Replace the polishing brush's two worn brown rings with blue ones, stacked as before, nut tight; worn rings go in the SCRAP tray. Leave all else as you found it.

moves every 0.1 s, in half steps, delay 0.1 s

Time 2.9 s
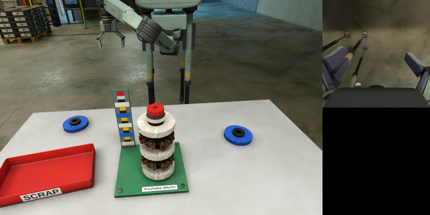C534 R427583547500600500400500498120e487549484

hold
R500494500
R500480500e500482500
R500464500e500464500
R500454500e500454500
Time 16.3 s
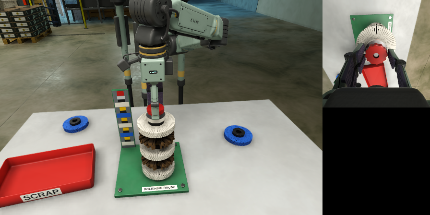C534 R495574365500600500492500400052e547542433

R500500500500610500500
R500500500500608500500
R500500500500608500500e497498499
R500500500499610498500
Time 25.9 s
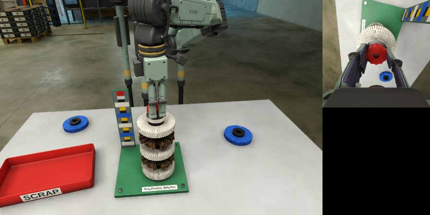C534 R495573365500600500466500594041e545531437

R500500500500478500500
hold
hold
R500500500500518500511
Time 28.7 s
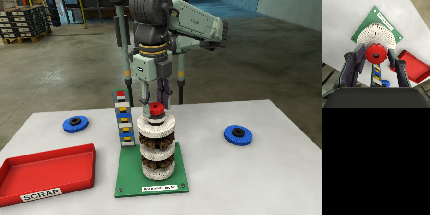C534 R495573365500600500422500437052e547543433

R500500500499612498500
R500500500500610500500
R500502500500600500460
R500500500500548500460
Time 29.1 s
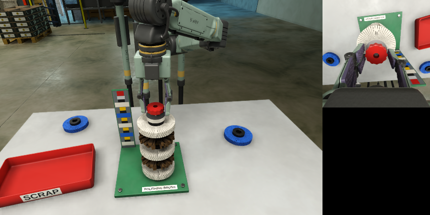C534 R495574365500600500401500515052e546543433

R500498500500486500460
R500500500500434500460
R500500500500402500460
R500500500500388500490
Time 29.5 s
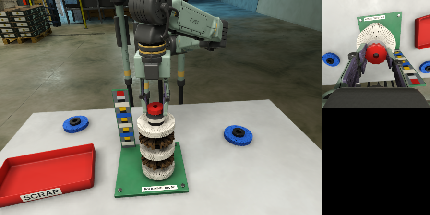C534 R495573365500600500400500495042e546543433

R500500500500390500490
R500500500500388500490
R500500500500390500500
R500500500500390500500
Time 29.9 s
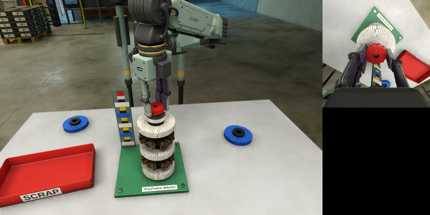C534 R495573365500600500437500422041e546541433

R500500500500390500500
R500500500500388500500
R500500500501390502500
R500500500501390502500
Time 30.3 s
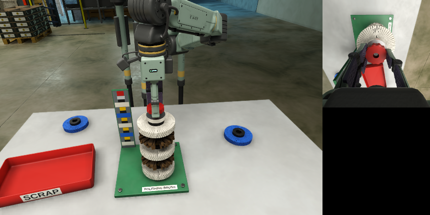C534 R495573365500600500515500401041e546539434

R501500502500390500500
R500500500500390500500
R498500501500390500500
R498500501500388500500
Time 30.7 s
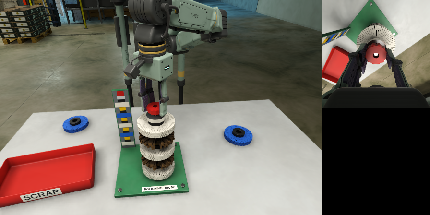C534 R495573365500600500583500445041e546536435

R498500501500390500500
R498500501500388500500
R498500501500390500500
R498500501500390500500
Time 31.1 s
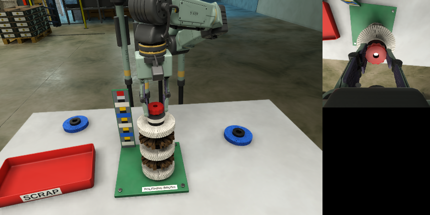C534 R495573365500600500597500526041e546533437

R498500501500390500500
R498500501500390500500e501498502
R498500501500390500500
R497500499500388500500e500502500
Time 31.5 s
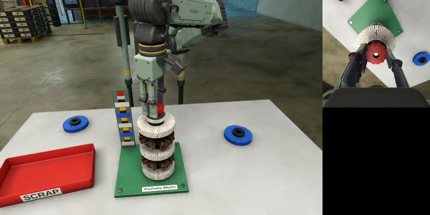C534 R495573365500600500547500588041e545531438

R497500499500388500500e499504498
R499500498500390500500
R499500498500396500500
R499500498500436500500
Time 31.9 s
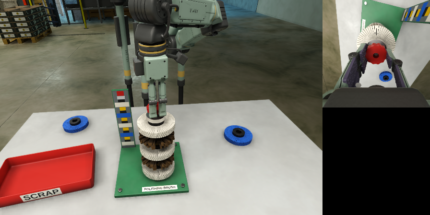C534 R495573365500600500467500594041e545531438

R499500498500476500500
hold
hold
R499500498500518500511
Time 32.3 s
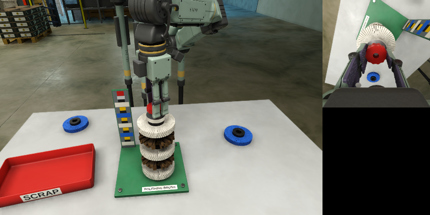C534 R495573365500600500449500586041e545529438

R499500498500540500500
R500500500500570500500
R503500501500596500500
R502500499500608500500
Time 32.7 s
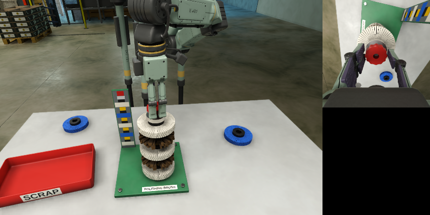C534 R495573365500600500485500599052e545531438

R500500500500612500500
R498500501500612500500
R500500500498610501500
R500502500500612500500
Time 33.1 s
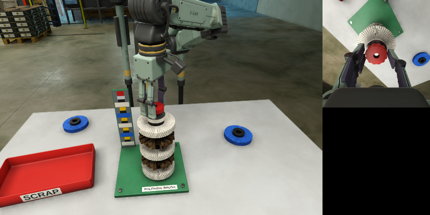C534 R495573365500600500564500577052e546534436

R502500499499610498500
R500500500500610500500
R500500500500610500500
R500500500500610500500
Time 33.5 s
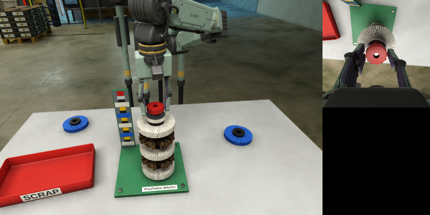C534 R495573365500600500600500505052e546537435

R500500500500612500500
R500502500500610500500
R500500500500610500500
R500500500500610500500
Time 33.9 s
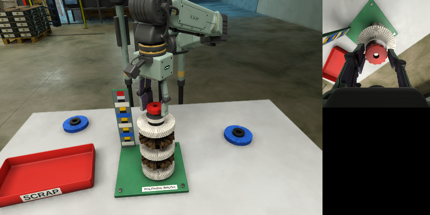C534 R495573365500600500570500429052e546539434

R500500500500612500500
R500500500500610500500
R500500500500612500500
R500500500500612500500
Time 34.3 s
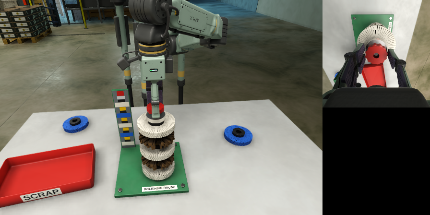C534 R495573365500600500494500400052e546541433

R500500500500610500500
R500500500500612500500
R500500500500610500500
R498500501500612500500e498494501
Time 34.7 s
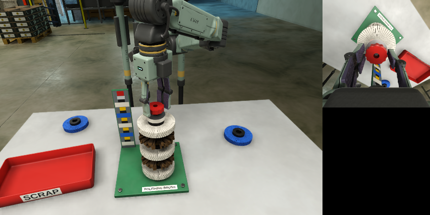C534 R495573365500600500422500438052e546543433

R498500501500608500500
R500500500500610500500
R500502500500602500460
R500500500500548500460
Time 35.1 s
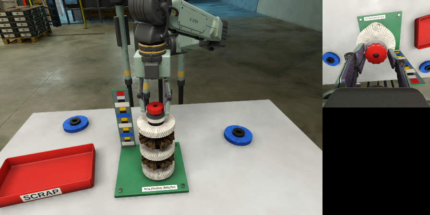C534 R495573365500600500401500514052e546543433

R500498500500486500460
R500500500500434500460
R500500500500402500460
R500500500500390500490
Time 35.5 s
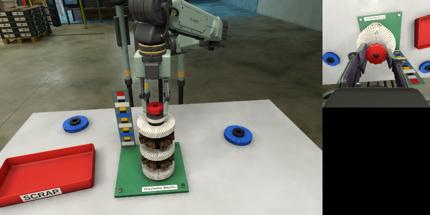C534 R495573365500600500400500495042e546543433

R500500500500390500490
R500500500500388500490
R500500500500390500500
R500500500500390500500
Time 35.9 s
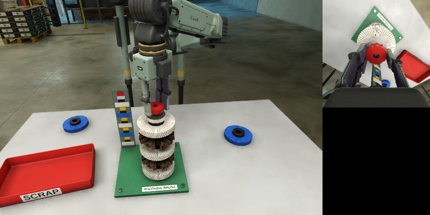C534 R495573365500600500437500423041e546541434

R500500500500388500500
R500500500500386500500
R500500500500390500500
R500500500500390500500
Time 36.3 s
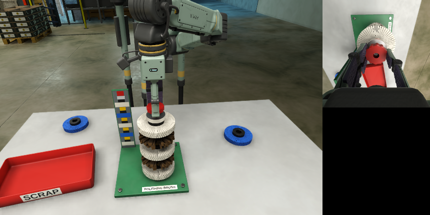C534 R495573365500600500515500401041e546538434

R500500500500390500500
R500500500500390500500
R500500500500386500500
R500500500500386500500
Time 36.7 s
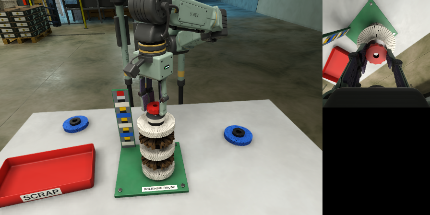C534 R495573365500600500583500444041e546536435

R500500500500388500500
R500500500500392500500
R500500500500390500500
R500500500500390500500
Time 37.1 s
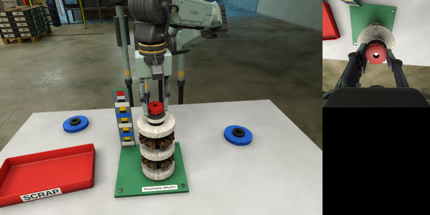C534 R495573365500600500597500524041e545533437

R500500500500388500500
R500500500500386500500e501500502
R500500500500390500500
R500500500500390500500e502502499
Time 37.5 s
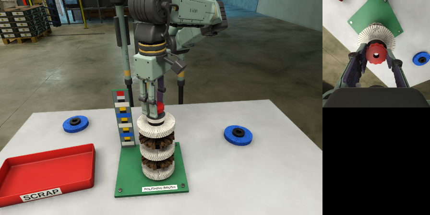C534 R495573365500600500547500588041e545531438

R500500500500388500500e504504498
R500500500500386500500
R500500500500398500500
R500500500500434500500
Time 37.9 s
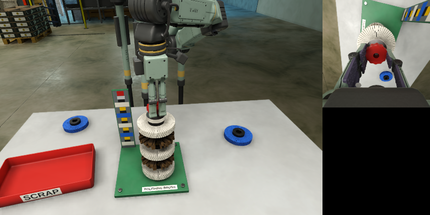C534 R495573365500600500467500594041e545531438

R500500500500476500500
hold
hold
R500500500500518500511
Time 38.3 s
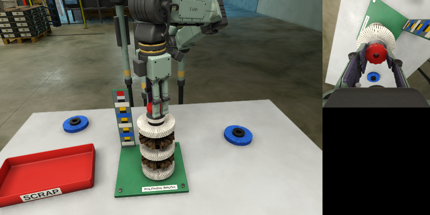C534 R495573365500600500449500586041e545529438

R500500500500540500500
R499500498500566500500
R500500500500590500500
R498500501500602500500
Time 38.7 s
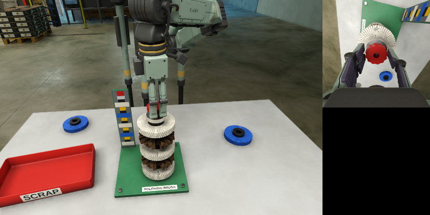C534 R495573365500600500485500599053e545531438

R500500500500604500500
R500500500500604500500
R500500500498604501500
R500500500500604500500
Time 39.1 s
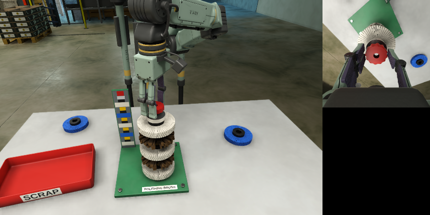C534 R495573365500600500559500581052e545533436

R502502499500604500500
R500502500500606500500
R500500500500604500500
R498500501500604500500
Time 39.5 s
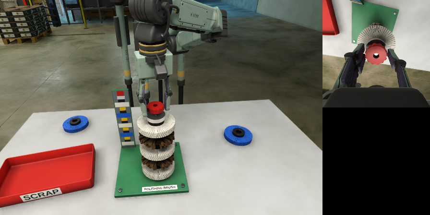C534 R495573365500600500599500515052e546536435

R500500500500606500500
R500500500500606500500
R500500500500602500500
R500500500498604501500
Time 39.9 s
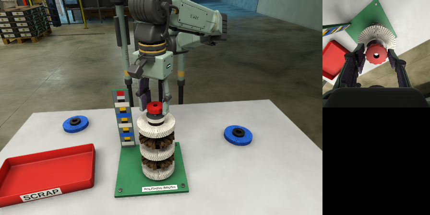C534 R495573365500600500580500441052e546539434

R500500500498606501500
R500500500500604500500
R500500500500606500500
R500500500500604500500
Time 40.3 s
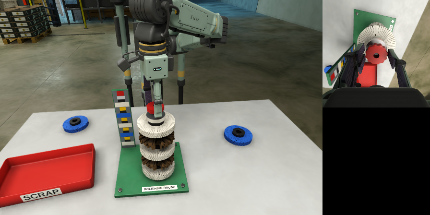C534 R495573365500600500514500401052e546540434

R500500500499604498500
R500500500499604498500
R500500500500606500500
R500500500500604500500
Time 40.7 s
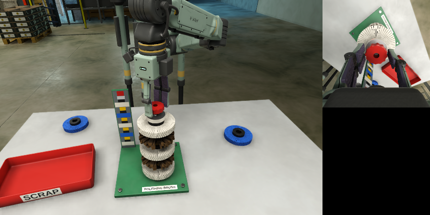C534 R495573365500600500440500420052e546542433

R500500500500594500460
R500500500500544500460
R500500500500486500460
R500500500500436500460
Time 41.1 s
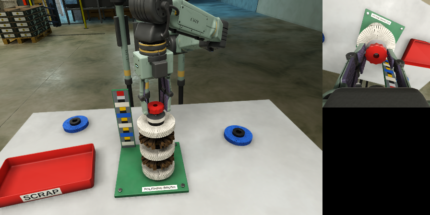C534 R495573365500600500410500456045e546543433

R500500500500408500460
R500498500500398500490
R500498500500394500490
R500498500500394500490
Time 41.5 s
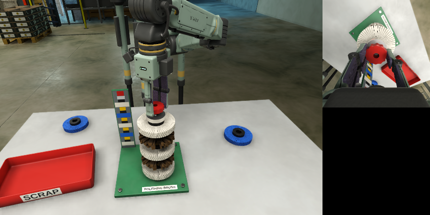C534 R495573365500600500458500409042e546542433

R500498500500396500500
R500498500500396500500
R500498500500398500500
R500498500500396500500
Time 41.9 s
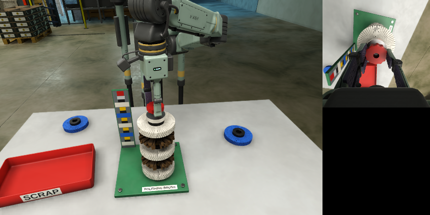C534 R495573365500600500534500406041e546540434

R500496500501394502500
R500496500501396502500
R500496500500396500500
R500496500500394500500
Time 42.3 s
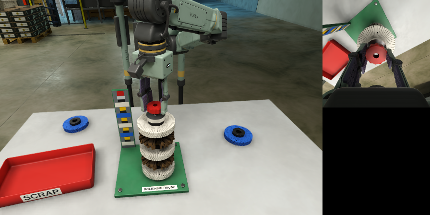C534 R495572365500600500591500458041e546537435

R500496500498394501500
R500496500498396501500
R500496500500396500500
R500496500500396500500
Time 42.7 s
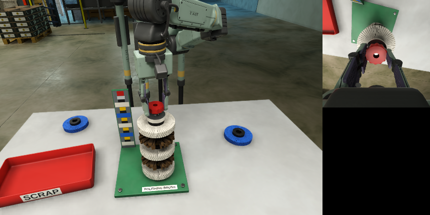C534 R495572365500600500594500535041e546535436

R500494500498396501500
R500494500498398501500
R500494500500396500500
R500494500500396500500e497492503
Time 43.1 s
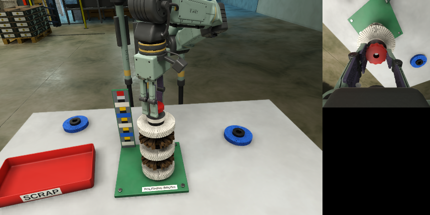C534 R495572365500600501541499591041e545532437

R500494500498398501500
R500494500500396500500
R500498500500402500500
R500500500500438500500
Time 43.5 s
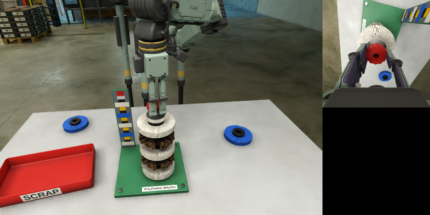C534 R495571365500600500466500594041e545529438

hold
R500500500
hold
R500498500
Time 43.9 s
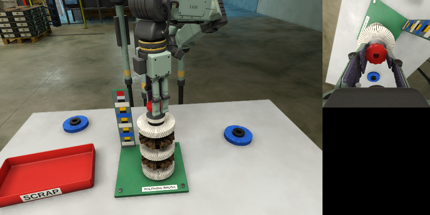C534 R495571365500600500449500586041e544528439

R500488500
R501474502
R502460506500502500500
R506454510500506500500
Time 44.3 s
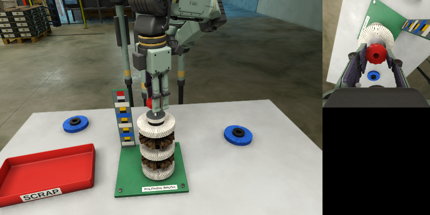C534 R495568365500600500449500586041e543527439

R514472522500514500500
R522498536500522500500e546498517
R532520550502530499500e570516518
R537532558502534499500e583524522
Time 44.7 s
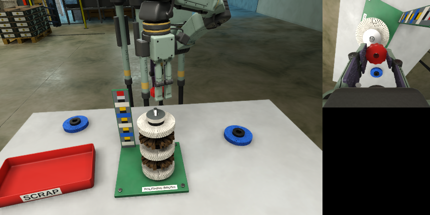C534 R498564371500600499460500592041e548525442

R541538561500538500500
R541544561500538500500
R539552562502538499500
R539558562503538501500
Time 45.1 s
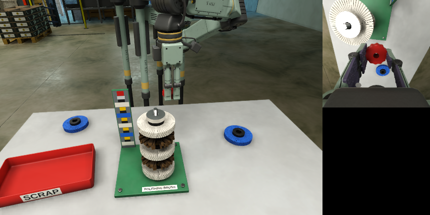C534 R507572385500600499487501599041e565529449

R539566562503538501500
R539572562502536499500
R538580560502536499500e561550533
R537584558502534499500
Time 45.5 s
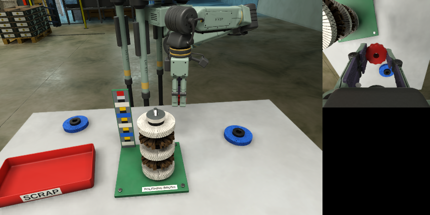C534 R515587398500600499516501599041e580535457

R535586553503532501500
R532586550502530499500
R527590545500528500500
R524592538500524500500
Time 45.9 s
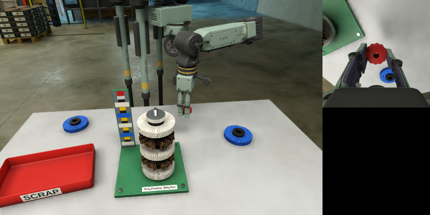C534 R522607410500600500539500592041e592546465

R518594527500516500500
R511588515500508500500e516550506
R505576507500504500500
R501562502
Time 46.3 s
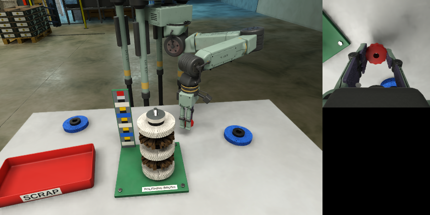C534 R525627415500600500548500587041e597557469

R501542502
R500522500
R500508500
R500504500500500500517
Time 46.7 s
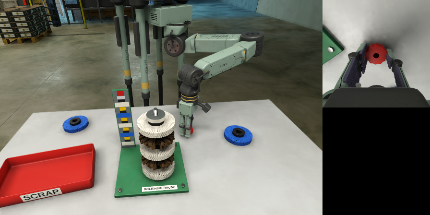C534 R526635415500600500549500587041e598562468

R500502500
R500502500
hold
hold
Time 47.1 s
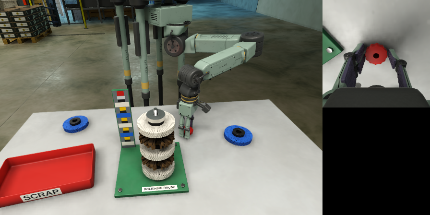C534 R526635415500600500549500587058e598562468

hold
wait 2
R500488500
R500472500
R500450500
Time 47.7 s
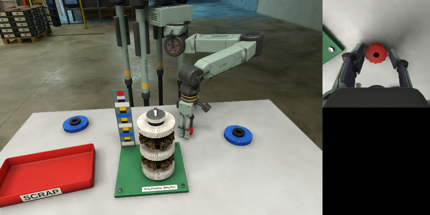C534 R525633415500600500549500587059e598562468

R498428496500502500500
R493414488500508500500
R487406479500514500512
R480406467502520499500
